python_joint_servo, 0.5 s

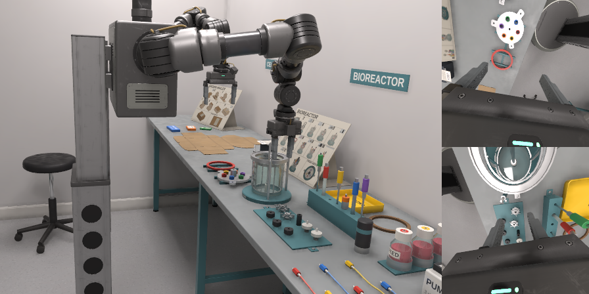R joints 102 14 -119 100 -62 7 77, 512 -128 193, 0 1 -100, 99 12 0, 50. L joints 117 40 -107 135 -76 15 99, 399 253 324, 0 0 -100, -99 -10 0, 110. Torso joints 813. Base. Camera -116 -1385 552, 30 92 -24, 95 -30 5
right.servo_j([1.782, 0.251, -2.081, 1.747, -1.083, 0.124, 1.353])
right.gripper.move(0.050)
left.servo_j([2.050, 0.706, -1.868, 2.358, -1.327, 0.269, 1.736])
left.gripper.move(0.110)
torso.move(0.813)
base.move(0.000, 0.000, 0.000)

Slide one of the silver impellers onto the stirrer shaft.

right.servo_j([1.560, 0.318, -2.172, 1.635, -0.971, -0.044, 1.269])
right.gripper.move(0.053)
left.servo_j([2.053, 0.708, -1.867, 2.359, -1.328, 0.272, 1.736])
torso.move(0.812)
